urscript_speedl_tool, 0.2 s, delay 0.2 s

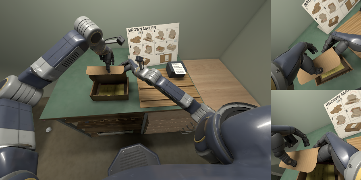R -105 416 463, -94 34 9, 9 -1 100, 5, tips 10 25 124, 21 42 122, 2 48 123, -12 54 121, -28 57 110. L -141 383 438, 0 99 -15, 0 -15 -99, 64, tips 15 -4 124, 24 -83 126, 6 -83 125, -10 -40 66, -21 -39 60. Base. Head -14 54. Camera 1418, 0 81 58, 100 0 0

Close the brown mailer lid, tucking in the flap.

speedl(in_tool([-0.015, 0.005, -0.046, -0.12, -0.03, 0.04]), a=5) # right
rq_move(237) # right
set_thumb([-0.018, -0.052, 0.006]) # right
set_index([-0.001, 0.012, 0.001]) # right
set_middle([-0.007, 0.020, 0.005]) # right
set_ring([0.000, 0.020, 0.000]) # right
set_little([0.001, 0.019, -0.001]) # right
speedl(in_tool([-0.001, 0.002, -0.001, 0.00, 0.00, 0.00]), a=5) # left
rq_move(134) # left
set_thumb([-0.001, -0.015, 0.001]) # left
set_index([0.000, 0.000, 0.000]) # left
set_middle([0.000, 0.000, 0.000]) # left
set_ring([0.000, 0.000, 0.000]) # left
set_little([0.000, 0.000, 0.000]) # left
set_base([0.000, 0.000, 0.00])
set_head([0.00, 0.00])
